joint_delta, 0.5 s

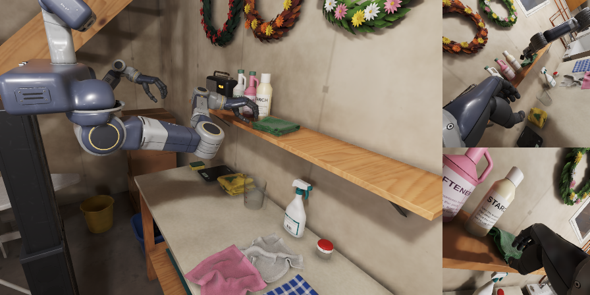R joints -4 78 -68 65 -7 -92 77, 689 -9 516, 58 -26 -77, 70 -32 64, 23, tips 15 28 124, 21 66 126, 4 66 125, -13 66 121, -28 68 109. L joints -89 -65 138 100 111 -87 -34, 404 369 551, 36 -30 -88, -67 57 -47, 29, tips 15 -25 124, 21 -68 125, 4 -69 125, -13 -68 122, -27 -71 109. Torso joints 825. Base. Camera 40 -860 794, 47 80 -37, 87 -50 3

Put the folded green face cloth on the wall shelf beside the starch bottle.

R595527563594634562363501t500500500i500500500m500500500r501500500l500500500 L500501499499499500498500
